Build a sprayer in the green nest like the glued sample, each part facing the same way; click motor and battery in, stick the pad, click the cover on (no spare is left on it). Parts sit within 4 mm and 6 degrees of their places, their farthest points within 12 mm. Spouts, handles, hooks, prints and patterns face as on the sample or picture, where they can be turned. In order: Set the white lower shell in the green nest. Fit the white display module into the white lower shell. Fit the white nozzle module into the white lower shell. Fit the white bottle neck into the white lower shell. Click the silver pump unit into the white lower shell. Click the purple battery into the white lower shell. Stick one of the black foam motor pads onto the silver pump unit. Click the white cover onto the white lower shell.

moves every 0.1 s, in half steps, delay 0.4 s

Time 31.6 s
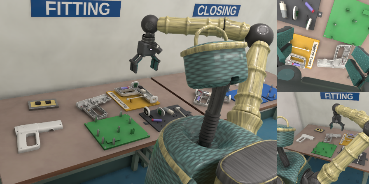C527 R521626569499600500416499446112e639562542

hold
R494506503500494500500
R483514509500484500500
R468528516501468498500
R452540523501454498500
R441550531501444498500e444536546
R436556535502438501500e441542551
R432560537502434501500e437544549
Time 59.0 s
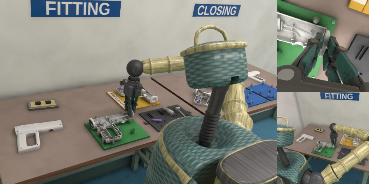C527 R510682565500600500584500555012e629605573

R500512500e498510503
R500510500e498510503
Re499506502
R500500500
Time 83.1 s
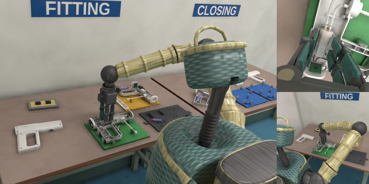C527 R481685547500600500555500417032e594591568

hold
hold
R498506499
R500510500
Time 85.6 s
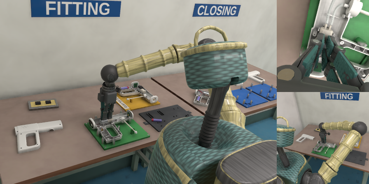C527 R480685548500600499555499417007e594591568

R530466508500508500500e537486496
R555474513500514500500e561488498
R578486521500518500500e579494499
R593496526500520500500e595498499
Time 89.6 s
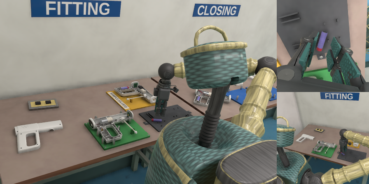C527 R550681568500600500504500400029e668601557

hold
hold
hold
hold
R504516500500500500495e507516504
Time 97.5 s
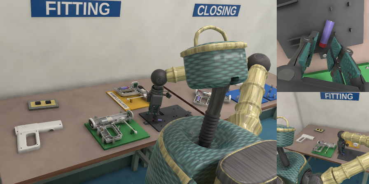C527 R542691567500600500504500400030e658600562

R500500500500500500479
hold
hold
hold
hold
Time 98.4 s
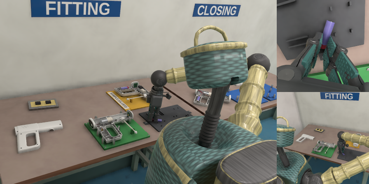C527 R542692567500600500504500400014e658600562

hold
R500500500
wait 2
R500480500
R498456499500502500500e509492492
R492432493500506500500e507482488
R482426487500510500500
R460444473500518500500
R438468460500528500500
R421488448500534500500e412450505
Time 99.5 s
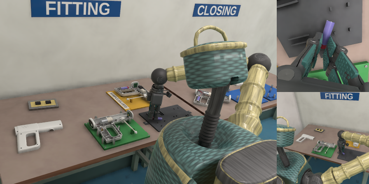C527 R542686567500600500503500400014e659598561

R414496441500538500500e402454506
R410500439500540500500e396454500
R410500439499540502500e396454493
R410500439499540502500e396456489
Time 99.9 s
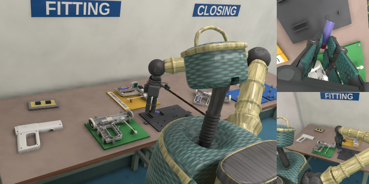C527 R532676561500600500486500401014e646587560

R411500438499540502500e393458485
R410500439499540502500e394462480
R410500439499538502500e395464474
R410500439499538502500e396466468
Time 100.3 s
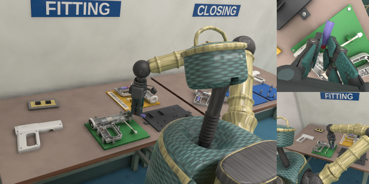C527 R513675548501600500458500409014e623577559

R414500441499538502500e400470466
R425506450499534502500e412480468
R441516459499528502500e427488474
R467526477499518502500e454498488
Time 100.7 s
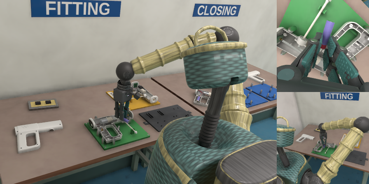C527 R494676534501600500434500425014e600569553

R488530493501510503500e475504499
R498520499
R500506500
hold
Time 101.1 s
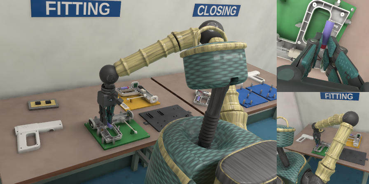C527 R479679524500600499417500444014e584566547

hold
R501502503
R502506504
R501510503
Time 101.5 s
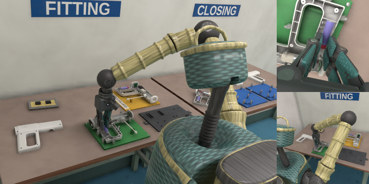C527 R479681524499600499416499445014e582566548

R499512502
R500512500
R500510500
R500510500
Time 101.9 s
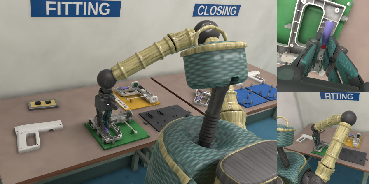C527 R479683524499600499416499445014e582567548

R500510500
R501512498
R501512498
R500498500
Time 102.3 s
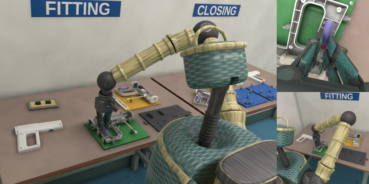C527 R479685525499600499417499445014e581567548

hold
hold
hold
hold
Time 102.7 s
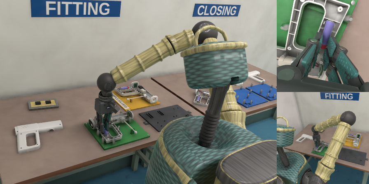C527 R479686525500600499417499445013e581567548

hold
R499500497500500500512
hold
hold
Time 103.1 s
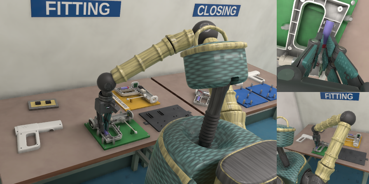C527 R479686525499600499416499445007e581567548

hold
hold
hold
R499480502501498498500
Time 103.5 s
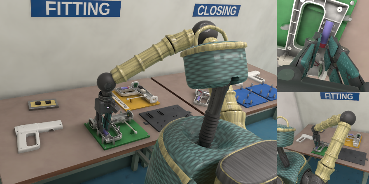C527 R479686524499600499416499445019e581567548

R498462508501494498503
R491460527500486500500e518508513
R482472552498480499500e515526527
R473488579498472499500e505540535
R467496594500468500500e499548538
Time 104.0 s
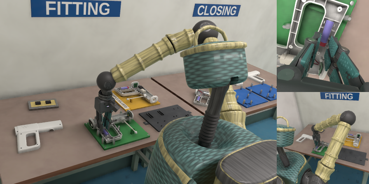C527 R478681526500600500418500442023e582566547

R467500598500466500500e494550538
R466500600502464501500e489550535
R466502600502464501500e487548531
R466502600502466501500e482546527
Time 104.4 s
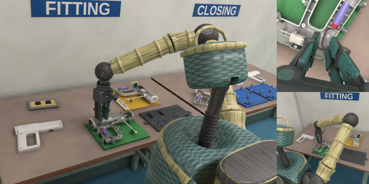C527 R472678543500600499433499426022e584574554

R466500600502466501500e479548525
R466500600502464501500e475548523
R465502602502464501500e470548520
R465502602502464501500e466546515
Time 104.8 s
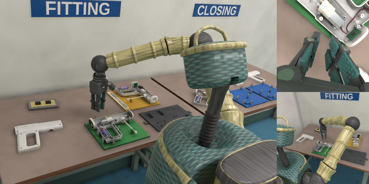C527 R466678562501600499451499413022e581585561

R466500600502464501500e461546512
R465500597502466501500e456546509
R464500599502466501500e448550507
R464502599502466501500e443550502
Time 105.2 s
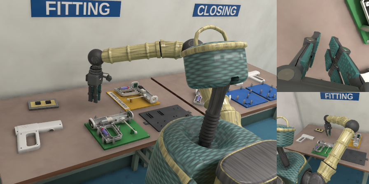C527 R459678584501600499476499403022e575595566

R468506588502468501500e445548499
R474512570502472501500e451544497
R483520541503482502500e472532500
R491524516504490500500
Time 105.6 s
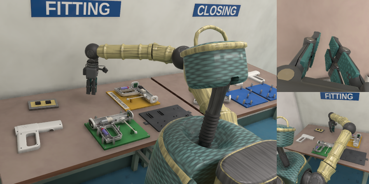C527 R451678606501600499502499400022e564606567

R498516503
hold
hold
hold
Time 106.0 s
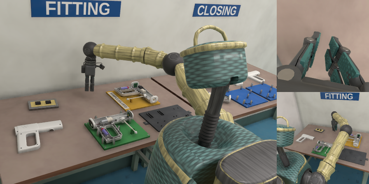C527 R448683616501600500517500401022e557614567

B500500501
B502500511
B506500527
R492502498 B509500544
R490504496 B511501556
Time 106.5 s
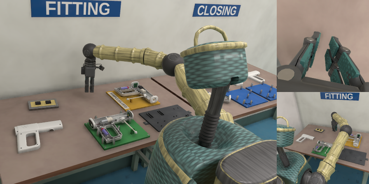C527 R448683616501600500517500401022e557614567

R496500495500498500500 B512501560
B511501554
R502498501500500500500 B509500542
B506500526
